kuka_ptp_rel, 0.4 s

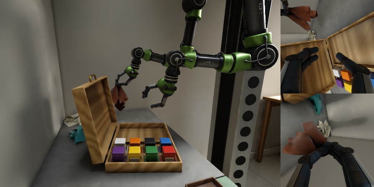R joints -10 1 103 -2 -92 8, 594 -151 251, 79 3 -62, 62 2 79, 0, tips 0 -5 146, 12 1 145, -12 5 148. L joints -7 -21 116 4 -88 -28, 423 122 203, 61 -43 -67, -55 38 -74, 46, tips 0 32 145, 12 -31 147, -12 -31 147. Torso joints 832. Base. Camera 530 827 399, -8 -97 -22, -100 9 0

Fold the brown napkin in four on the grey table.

R: PTP_REL {A1 0.30, A2 -4.23, A3 10.33, A4 0.02, A5 -2.29, A6 -1.70}
L: GRIP(45.4)
